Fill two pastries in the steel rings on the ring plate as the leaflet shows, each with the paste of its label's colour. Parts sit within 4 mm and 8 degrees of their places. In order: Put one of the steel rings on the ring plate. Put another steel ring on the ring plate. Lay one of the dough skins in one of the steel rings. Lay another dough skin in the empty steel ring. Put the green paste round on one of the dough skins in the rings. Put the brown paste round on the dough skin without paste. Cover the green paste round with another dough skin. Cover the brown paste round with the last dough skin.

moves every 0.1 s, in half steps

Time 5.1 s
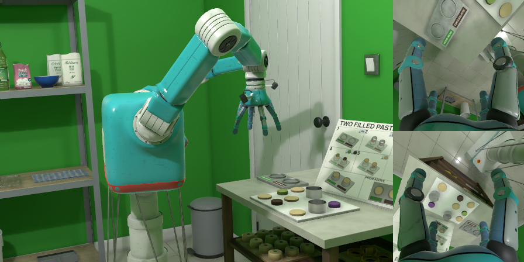C508 R543554636501600500480500598126t500427623i572500623m500572623r428500623e511481574 L556555752499600499520500402126t500573623i573500623m500427623r427500623e496513792

R498498500 L498498500
B500500497
B499500489
B498500477
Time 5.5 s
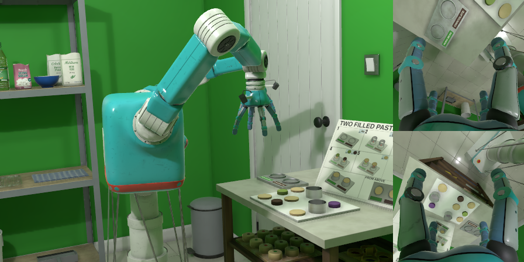C508 R543555636500600500481500598126t500427623i572500623m500572623r428500623e510481574 L557555752499600499519500402126t500573623i573500623m500427623r427500623e497513791

R494496497 L496494497 B498499465
B498498456
R500498498 L500498498 B497497447
L502500498 B496496438
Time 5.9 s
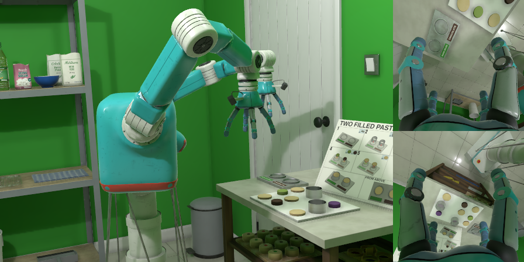C508 R534554623500600500495500600126t500427623i572500623m500572623r428500623e495481567 L566555735499600499505500400126t500573623i573500623m500427623r427500623e510513785

B496494431
B495492427
R500498498 B495490422
L500498500 B496488415
